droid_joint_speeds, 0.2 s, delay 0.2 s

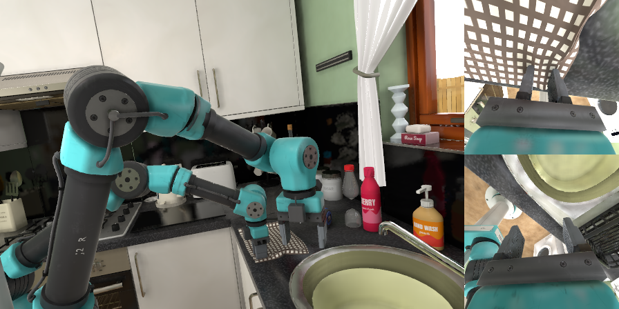R joints 23 4 109 -21 60 -23, 401 -556 189, 0 0 -100, 18 -98 0, 70. L joints -48 70 62 -15 64 13, 584 -310 15, 0 1 -100, -69 -72 0, 27. Camera -161 -808 488, 79 59 -14, 58 -80 -13

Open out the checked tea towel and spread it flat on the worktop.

[0.00, 0.00, 0.00, 0.00, 0.00, 0.00, 0.26, 0.00, 0.00, 0.01, 0.00, -0.02, 0.00, 0.82]
